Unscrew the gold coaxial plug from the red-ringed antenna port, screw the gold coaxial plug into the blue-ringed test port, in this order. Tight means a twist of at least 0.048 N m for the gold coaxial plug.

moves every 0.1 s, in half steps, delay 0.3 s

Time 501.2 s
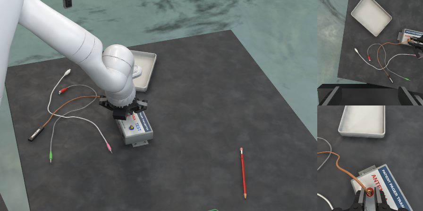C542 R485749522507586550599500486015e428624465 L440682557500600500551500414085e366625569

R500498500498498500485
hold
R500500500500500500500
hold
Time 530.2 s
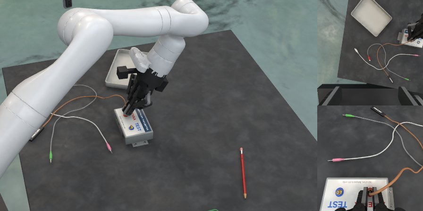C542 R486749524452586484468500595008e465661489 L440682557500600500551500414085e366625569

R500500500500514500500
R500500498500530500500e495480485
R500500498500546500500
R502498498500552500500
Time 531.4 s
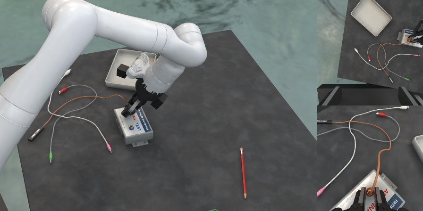C542 R486750523455586523545500589015e459645476 L441682557500600500551500414085e366625569

R496498499500552500500
R498500498500552500500
R498500500500552498500
R498498498500552498500e445468487
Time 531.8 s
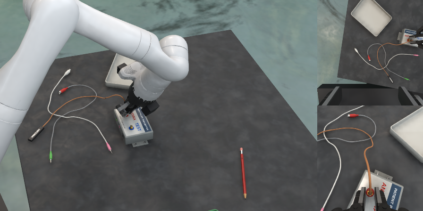C542 R486749523468586538577500564015e452636471 L440682557500600500551500414085e366625569

R496498499500552500500
R496498499498554500500
R496500499498554500492
R496500499500552498500
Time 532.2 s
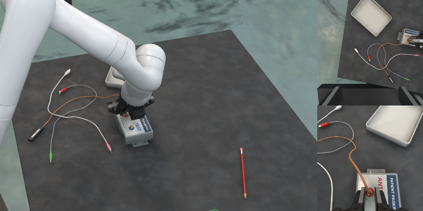C542 R485750522485586548596500529015e442629467 L440682557500600500551500414085e366625569

R498500500500548498500
R498498500500528500500
R500500502498502500500
R502500500498476500500
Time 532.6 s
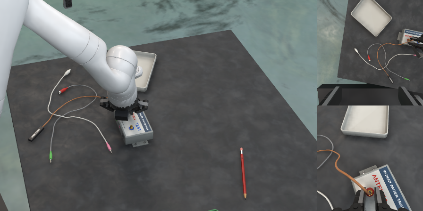C542 R485749522505586550599500489015e431624464 L440682557500600500551500414085e366625569

R502500500500458500500
R504500503500448500497
R504500503500446498500
R504500503502446498500
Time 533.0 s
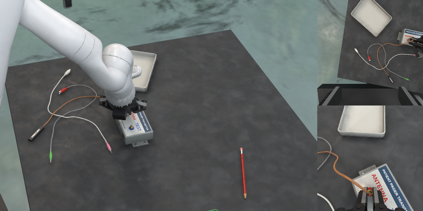C542 R485749522503587550600500493008e429623464 L441682557500600500551500414085e366625569

R502500502502446498500
R502500502502446498500
R502500502502446498500
R502500502502448498500
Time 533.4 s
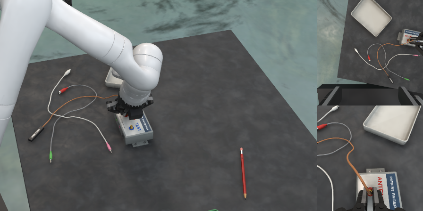C542 R485749522482587547594501534007e440629466 L441682557500600500551500414085e366625569

R502500502502448498500
R502500502502446498500
R501500504500446498500
R501500504502448498500
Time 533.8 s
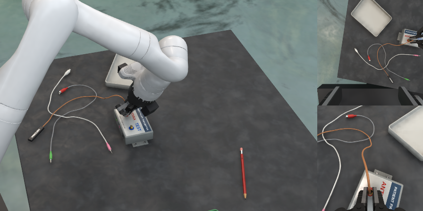C542 R486749523464586536572501569007e451636470 L441682557500600500551500414085e366625569

R499500504502448498500
R500500502502448498500
R499500504502448498500
R500500502502446500500
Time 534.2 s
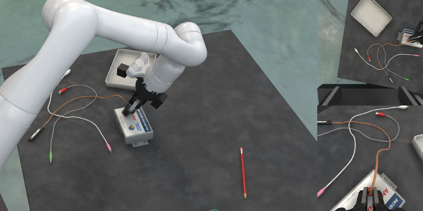C542 R486749523453586518537501593007e459645476 L441682557500600500551500414085e366625569

R499500504502446500500
R500500502502448500500
R500500502502452498500
R500500502502470498500
